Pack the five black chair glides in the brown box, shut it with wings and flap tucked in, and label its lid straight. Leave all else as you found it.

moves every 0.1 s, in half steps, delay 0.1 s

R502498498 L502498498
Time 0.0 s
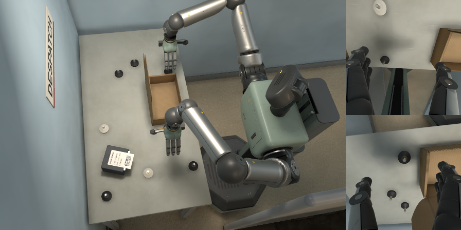C565 R516839502500600500516500401126t500425645i523574647m500574647r477574647e586746517 L519823377500600500485500599126t500576645i523426647m500426647r477426647e564735318

hold
L504500498
Re496498500 Le496498502
R504498500e494494503 Le494496503
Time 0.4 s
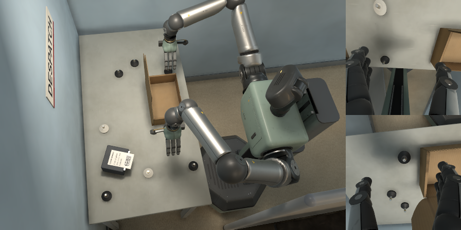C565 R516839502500600500516500401126t500425645i523574647m500574647r477574647e586746517 L519823377500600500485500599126t500576645i523426647m500426647r477426647e564735318

Re492492503 Le492494501
Re492492503 Le490494501
Re490490503 Le490494501
Re490488503 Le490492501
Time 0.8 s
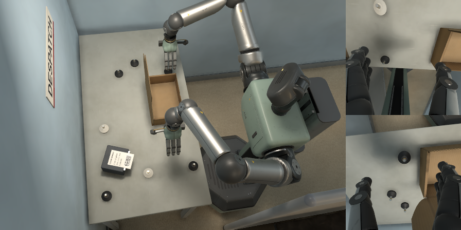C565 R516839502500600500516500401126t500425645i523574647m500574647r477574647e586744518 L519823377500600500485500599126t500576645i523426647m500426647r477426647e563734318

Re490488503 Le490490501
Re488486503 Le488488501
R502500498e488484503 Le488486501
Re486482503 Le486486503
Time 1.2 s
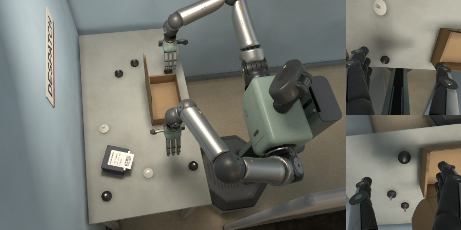C565 R516839502500600500516500401126t500425645i523574647m500574647r477574647e584741519 L519823377500600500485500599126t500576645i523426647m500426647r477426647e561731317

Re486482503 Le486486503
Re486480503 L502500500e486484503
Re486480503 Le486484503
Re486478503 L504500498e484484503
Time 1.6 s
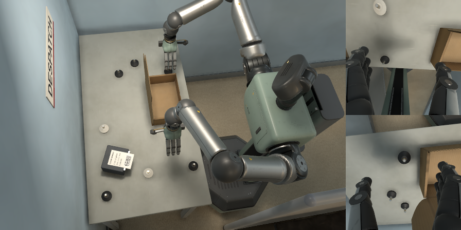C565 R516840502501600500516500401126t500425645i523574647m500574647r477574647e582737520 L518823377500600500485500599126t500576645i523426647m500426647r477426647e558727317

Re484476501 Le484482503
Re484476501 Le484484503
Re484478501 Le484484505
Re482476500 Le486484505
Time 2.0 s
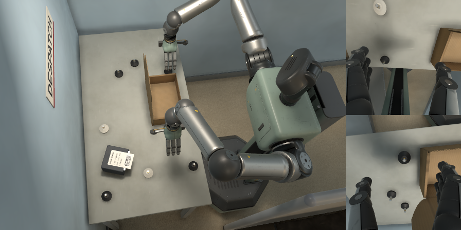C565 R516840502501600500516500401126t500425645i523574647m500574647r477574647e579732520 L519823377500600500485500599126t500576645i523426647m500426647r477426647e556723317

Re482476500 Le486484505
Re482476500 Le486484505
R504496500e482476498 Le487484507
Re482476498 L504500498e487486507
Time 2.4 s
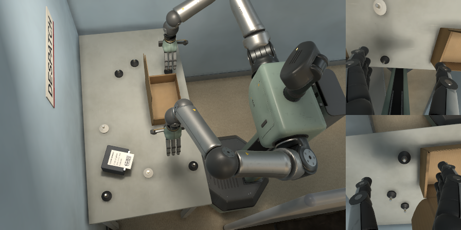C565 R516840502501600500516500401126t500425645i523574647m500574647r477574647e576725521 L519823377500600499485501599126t500576645i523426647m500426647r477426647e552718318

Re480476496 Le489484507
Re480476496 Le489486507
Re479476494 Le489486507
Re479478494 L504498500e489486507
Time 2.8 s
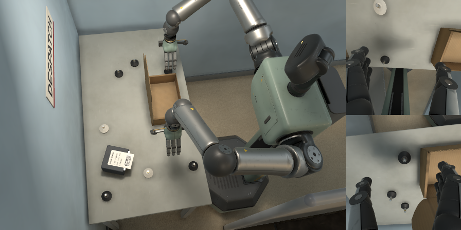C565 R516840502501600500516500401126t500425645i523574647m500574647r477574647e572720520 L519823377500600500485500599126t500576645i523426647m500426647r477426647e550715319

Re479478494 Le489486509
Re477476492 Le489486509
R502496500e477476490 Le491486509
Re479478492 Le491490507
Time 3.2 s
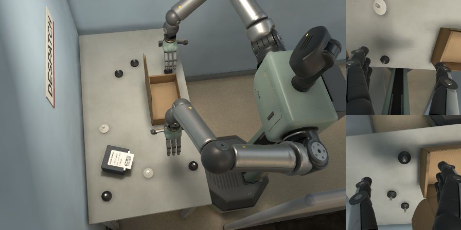C565 R516840502501600500516500401126t500425645i523574647m500574647r477574647e569716519 L519823377500600499485500599126t500576645i523426647m500426647r477426647e548712320

Re477480492 Le491488507
R504496500e475476490 Le491486509
Re477478488 Le493488511
Re479484490 Le495490509
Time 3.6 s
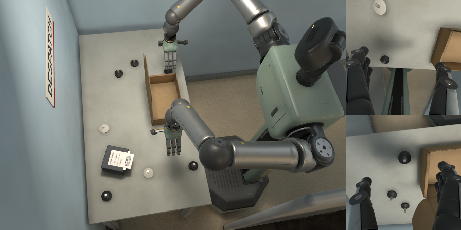C565 R516839502501600500516500401126t500425645i523574647m500574647r477574647e565711518 L519823377500600500485500599126t500576645i523426647m500426647r477426647e546709322

Re483488491 L504496498e495492507
Re485488491 Le497494506
R502494498e485490491 Le497496506
Re487492493 Le497496506
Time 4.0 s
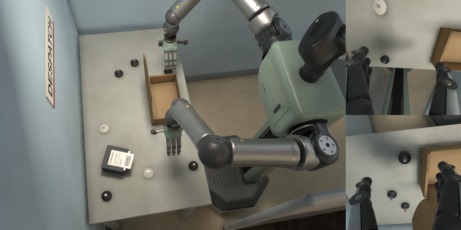C565 R516840502501600500516500401126t500425645i523574647m500574647r477574647e562708516 L519823377500600499485501599126t500576645i523426647m500426647r477426647e545707323

hold
R504498500502500500500e490498495 Le499498506
Re491496495
hold
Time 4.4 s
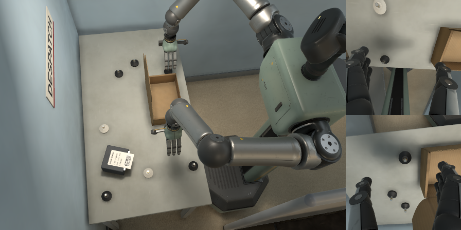C565 R516839502501600500516500401126t500425645i523574647m500574647r477574647e560706515 L519823377500600500485500599126t500576645i523426647m500426647r477426647e545706324

hold
hold
hold
R507490507499512506500 L497496486500480504500t500499500i500501500m500501500r500501500
R508482519497526512500t500504500i500496500m500496500r500496500 L491496471501456510500t500496500i500504500m500504500r500504500
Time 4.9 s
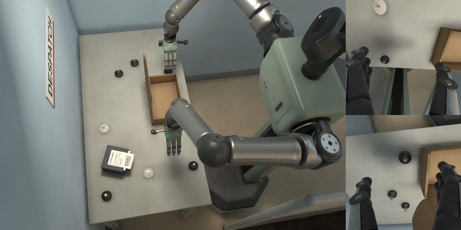C565 R516839502501600500516500401126t500425645i523574647m500574647r477574647e560706515 L519823377500600500485500599126t500576645i523426647m500426647r477426647e545706324

R509474535495538516500t500507500i500493500m500493500r500493500 L486496457501432516500t500492500i500508500m500508500r500508500
R506470546494550519500t500510500i500490500m500490500r500490500 L479496448504416522500t500490500i500510500m500510500r500510500
R496468545490554519500t500510500i500489500m500489500r500489500 L475496446506416524500t500489500i500511500m500511500r500511500
R488468541490552519500t500509500i500489500m500489500r500489500 L475498450508422525500t500491500i500511500m500511500r500511500e508514457
